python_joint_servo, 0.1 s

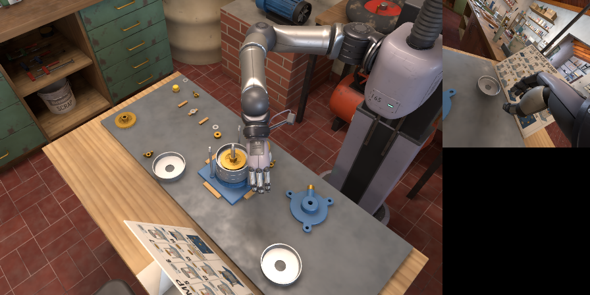R joints 94 53 90 98 -82 -41 7, 565 -54 1047, 7 31 -95, 76 60 25, 26, tips 12 20 105, 18 58 106, 3 60 105, -10 59 102. Torso joints 784. Base. Camera 937 213 1755, -41 -47 -78, -73 68 -3
arm.servo_j([1.640, 0.917, 1.578, 1.714, -1.436, -0.711, 0.130])
arm.gripper.move(0.026)
arm.move_thumb(0.012, 0.020, 0.105)
arm.move_index(0.018, 0.058, 0.106)
arm.move_middle(0.003, 0.060, 0.105)
arm.move_ring(-0.010, 0.059, 0.102)
torso.move(0.784)
base.move(0.000, 0.000, 0.000)

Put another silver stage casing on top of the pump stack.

arm.servo_j([1.564, 0.790, 1.515, 1.702, -1.683, -0.502, 0.234])
arm.gripper.move(0.021)
arm.move_thumb(0.013, 0.025, 0.103)
arm.move_index(0.018, 0.054, 0.105)
arm.move_middle(0.003, 0.058, 0.105)
arm.move_ring(-0.010, 0.057, 0.102)
torso.move(0.783)
